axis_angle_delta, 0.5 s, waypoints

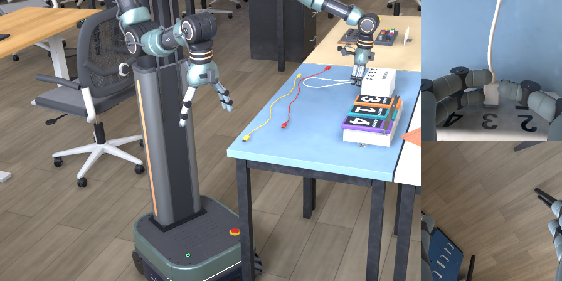R 543 -238 234, 0 0 -100, 0 100 0, 126, tips 0 -75 146, 12 74 147, -12 74 147. L 366 574 41, -8 -10 -99, -48 88 -5, 8, tips 0 15 129, 12 -8 130, -12 -13 131. Base. Camera 1694 -989 839, -75 49 -45, 58 81 -7

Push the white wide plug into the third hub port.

right position: 0.1 0.1 0.0; rotation: -0.68 0.73 -0.09 0.1
left position: 1.7 0.9 0.4; rotation: 0.46 -0.86 -0.21 0.5; gripper: 0.0; thumb: 0.0 -1.8 -1.2; index: 0.0 1.4 -0.9; middle: 0.0 1.7 -0.9
base: 0.0 0.0 0.0
